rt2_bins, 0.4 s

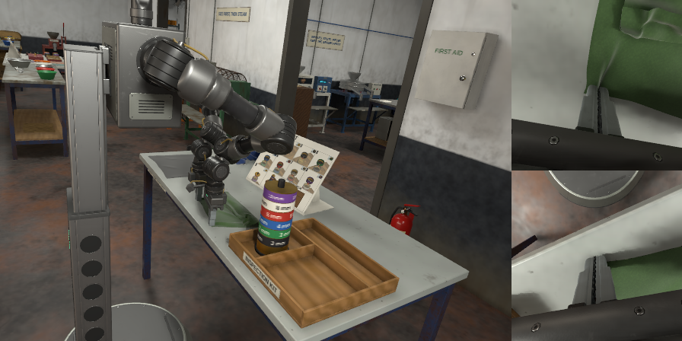R 288 -92 13, 0 0 -100, 12 99 0, 2. L 310 122 13, 1 0 -100, 2 -100 0, 2. Base. Camera -175 -1183 654, 47 82 -34, 88 -45 12

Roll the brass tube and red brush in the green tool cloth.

0 128 128 131 128 128 128 250 128 128 130 128 128 128 250 128 128 128
